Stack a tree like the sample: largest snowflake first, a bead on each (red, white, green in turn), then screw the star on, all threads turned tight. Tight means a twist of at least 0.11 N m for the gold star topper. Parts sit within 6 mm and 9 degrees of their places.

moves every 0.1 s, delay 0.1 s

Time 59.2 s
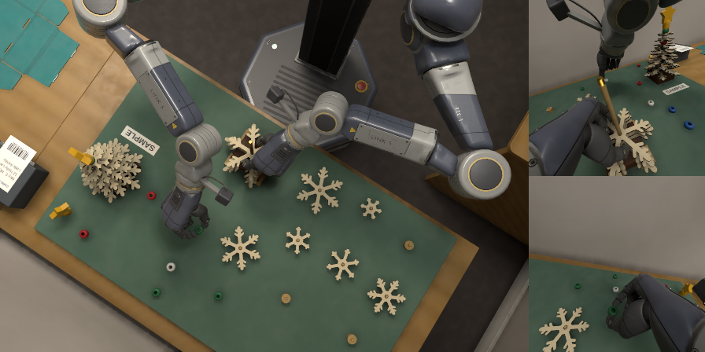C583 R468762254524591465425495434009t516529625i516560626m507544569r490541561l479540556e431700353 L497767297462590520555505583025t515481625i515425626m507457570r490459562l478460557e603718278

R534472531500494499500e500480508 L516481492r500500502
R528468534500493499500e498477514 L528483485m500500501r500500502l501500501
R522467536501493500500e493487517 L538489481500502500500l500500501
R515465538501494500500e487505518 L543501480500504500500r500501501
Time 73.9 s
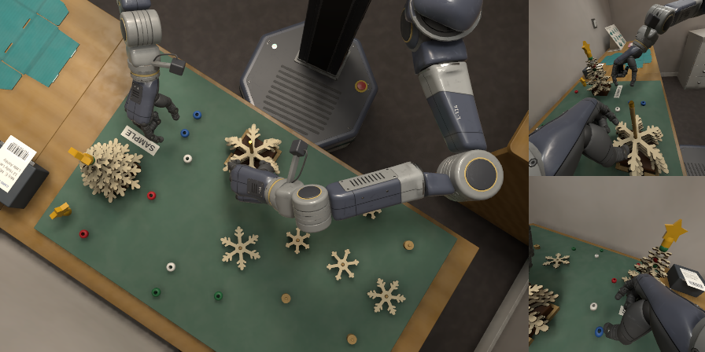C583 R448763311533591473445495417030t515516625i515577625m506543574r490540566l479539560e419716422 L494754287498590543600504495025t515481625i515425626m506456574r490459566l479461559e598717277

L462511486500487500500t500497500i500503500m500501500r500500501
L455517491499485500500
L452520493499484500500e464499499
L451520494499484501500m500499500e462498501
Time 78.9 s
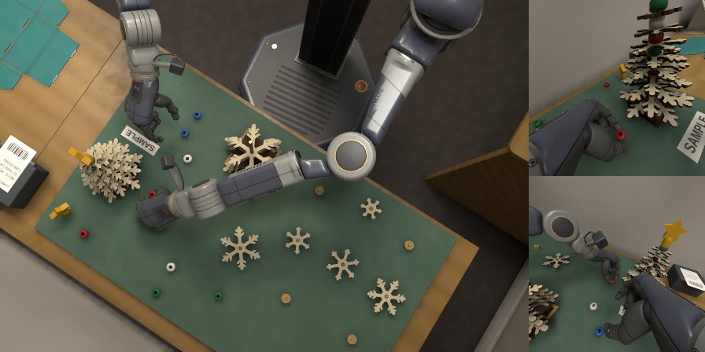C583 R447763311533591473445495417030t515516625i515577625m506543574r490540566l479539560e419715422 L435785274474591534584504553009t516472625i516440626m506456573r490459565l478461559e546725287

Lm500500497r500500497
hold
Lm500500497r500499498l500499499
hold
L501498500
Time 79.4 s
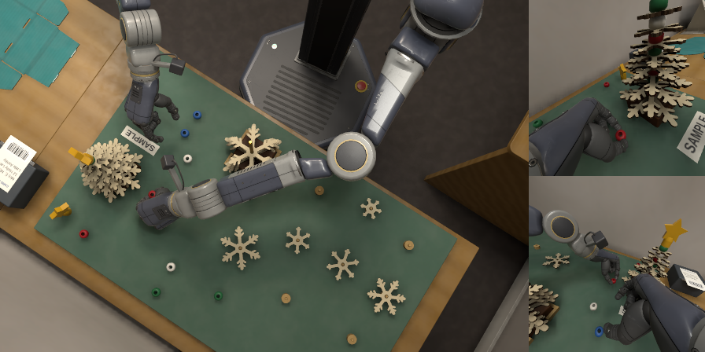C583 R447763311533591473445495417030t515516625i515577625m506543574r490540566l479539560e419715422 L435785274474591534584504553009t516471625i515440626m507456569r490459562l479460556e546725287

L501493500
L504483502
L509473503e510480491
L518466506e521471487
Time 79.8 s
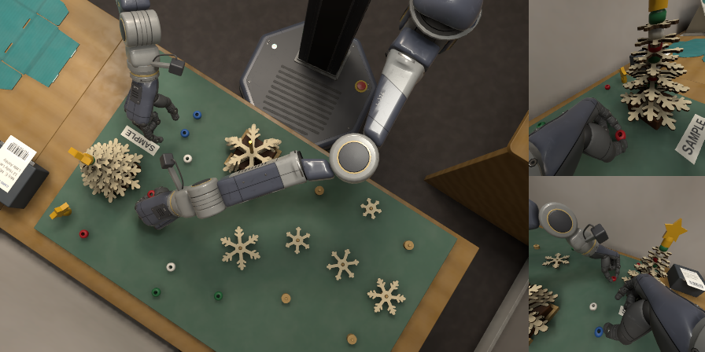C583 R447763311533591473445495417030t515516625i515577625m506543574r490540566l479539560e419715422 L435780274474591534584504554009t515471625i515440626m507456568r490459561l479460555e547723286

L530464510
L538464512
L541465513
L541464513e540468493
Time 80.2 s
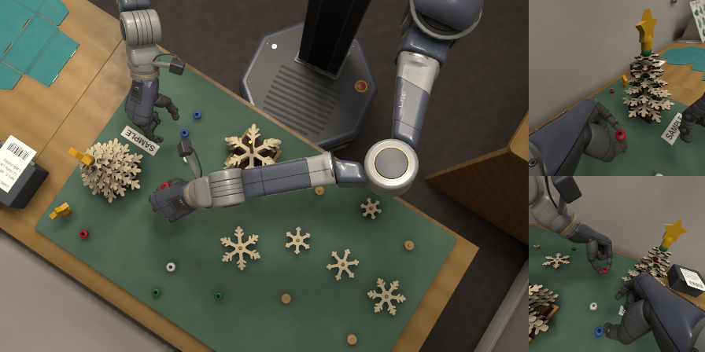C583 R448763311533591473445495417030t515516625i515577625m506543574r490540566l479539560e419715422 L449765278474591533584504554009t515471625i515440626m507456568r490459561l479460555e560709279

L540464513t501494499r500500499l500500499e539469497
L540465514e539471501
L541464514e540474504
L541464514e541481505
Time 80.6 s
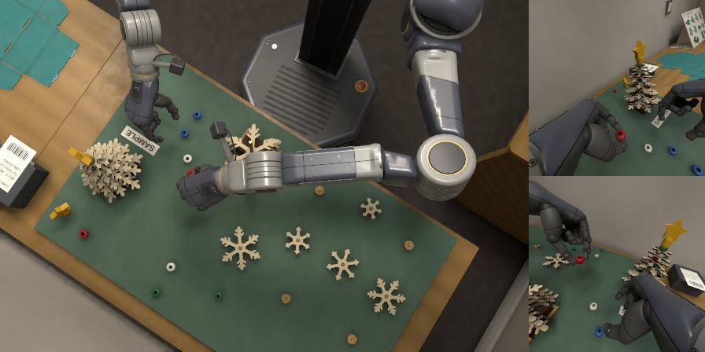C583 R447763311533591473445495417030t515516625i515577625m506543574r490540566l479539560e419715422 L466750283474591533584504554009t516471625i515440626m507456568r490459561l479460555e578694278

L540464513e541494504
L540465513e540509502
L539467513e537520501
L537473512e532524501
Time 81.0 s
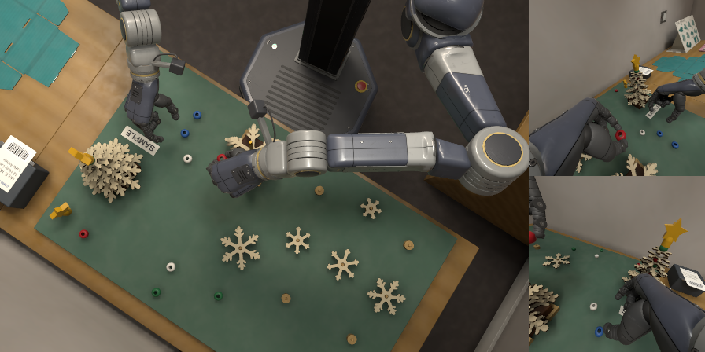C583 R448763311533591473445495417030t515516625i515577625m506543574r490540566l479539560e419715422 L484735289474591533584504554009t516471625i515440626m507456568r490459561l479460555e596690280

L534482510e530517504
L530489509e525514505
L525495508e520516504
L518499506e513516502
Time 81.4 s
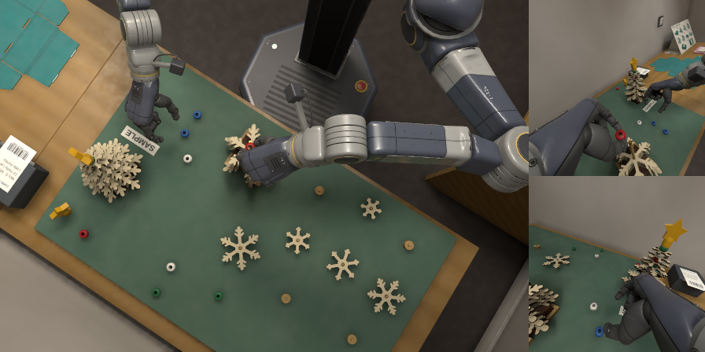C583 R448763311533591473445495417030t515516625i515577625m506543574r490540566l479539560e419715422 L497728293474591533584504554009t516471625i515440626m507456568r490459561l479460555e610697281

L511500504
L506500502
hold
hold
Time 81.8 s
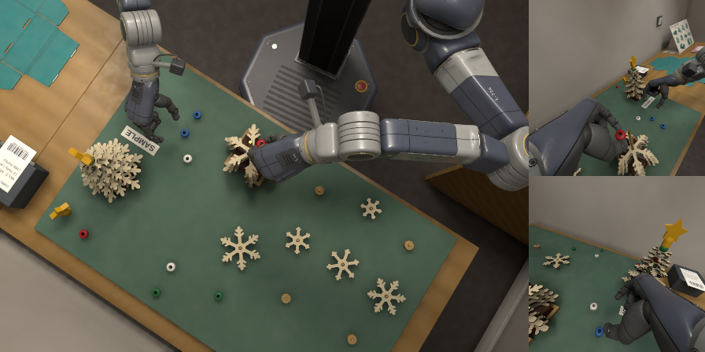C583 R448763311533591473445495417030t515516625i515577625m506543574r490540566l479539560e419715422 L502728294474591534584504554009t516471625i515440626m507456568r490459561l479460555e614701282

L501499501
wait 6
L498500502
L495501504
L492503506
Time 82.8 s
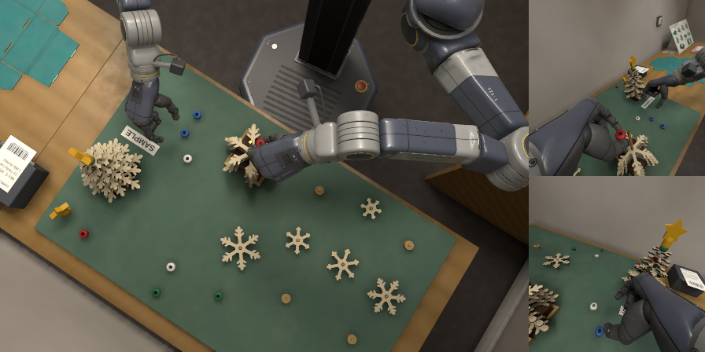C583 R448763311533591473445495417030t515516625i515577625m506543574r490540566l479539560e419715422 L501728294474591534584504554009t516471625i515440626m507456568r490459561l479460555e614701282

L491504506
L493504505
L495504504
L497504502
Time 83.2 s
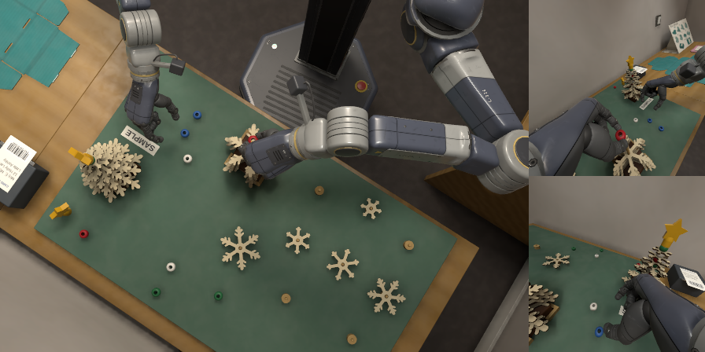C583 R447763311533591473445495417030t515516625i515577625m506543574r490540566l479539560e419715422 L497730296474591534584504554009t516471625i515440626m507456568r490459561l479460555e610701281

L499504501
L500504500
L500504500
L500503500
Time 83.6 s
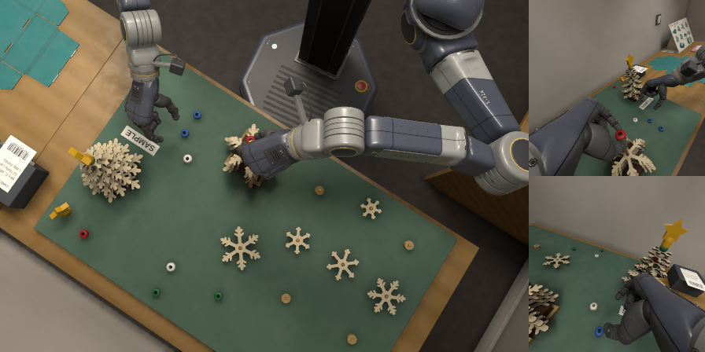C583 R448763311533591473445495417030t515516625i515577625m506543574r490540566l479539560e419715422 L496732296474591534584504554009t516471625i515440626m507456568r490459561l479460555e609701280

L500502501
L501502501
L502502501
hold
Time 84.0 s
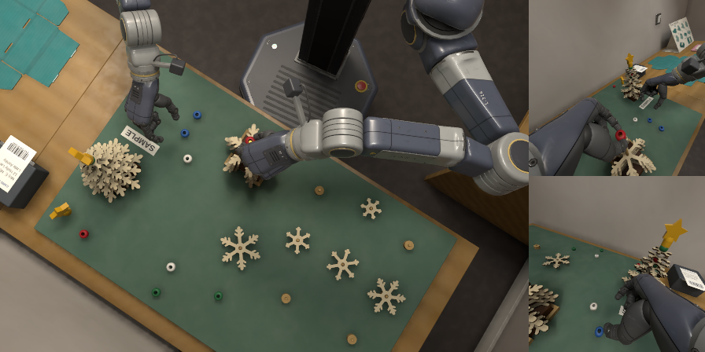C583 R448763311533591473445495417030t515516625i515577625m506543574r490540566l479539560e419715422 L496733296474591534584504554009t516471625i515440626m507456568r490459561l479460555e609702280

L501500501
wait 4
L501500501
hold
hold
hold
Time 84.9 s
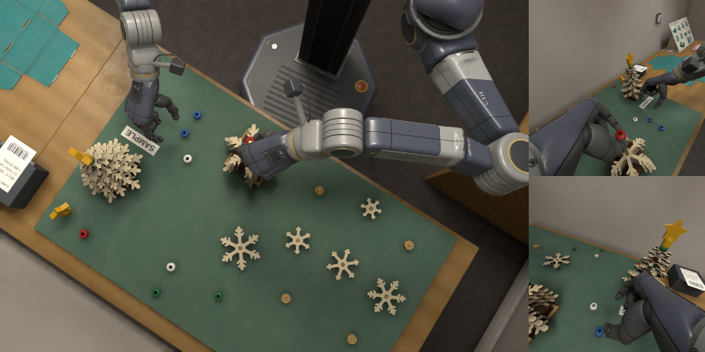C583 R448763311533591473445495417030t515516625i515577625m506543574r490540566l479539560e419715422 L496734296474591534584504554009t516471625i515440626m507456568r490459561l479460555e609702280

R504503498t500507500i500495500 L501507501
R507507495 L501516501
R511512490i500495500 L501527500
R514516486 L501534500
